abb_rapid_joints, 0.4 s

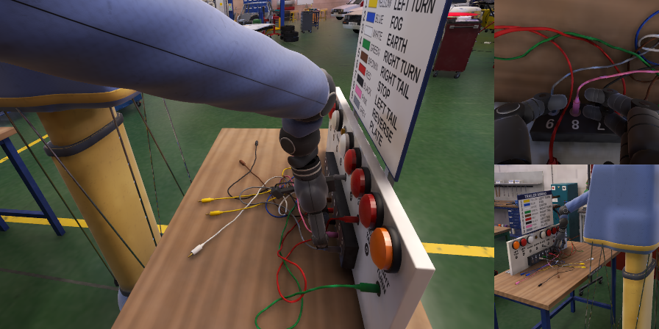R joints 82 55 -110 111 -56 -23 49, 701 -330 60, 23 4 -97, -2 100 3, 26, tips 0 -27 159, 15 22 160, -15 21 160. Torso joints 894. Base. Camera 624 -798 538, -16 83 -53, 99 16 -6
MoveAbsJ [81.8,55.2,-110.2,110.7,-55.6,-23.4,48.9], vmax, fine, tool0;
g_MoveTo 25.7;
Set_thumb [0.0,-26.7,159.2];
Set_index [15.2,21.6,159.8];
Set_middle [-15.2,21.3,159.9];
Set_torso [894.3];
Set_base [0.0,0.0,0.0];

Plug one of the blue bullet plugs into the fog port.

MoveAbsJ [82.0,55.5,-110.1,111.3,-56.1,-23.3,49.3], vmax, fine, tool0;
g_MoveTo 21.3;
Set_thumb [0.0,-23.1,158.2];
Set_index [15.2,21.3,159.8];
Set_middle [-15.2,21.5,159.9];
Set_base [0.1,0.0,0.0];
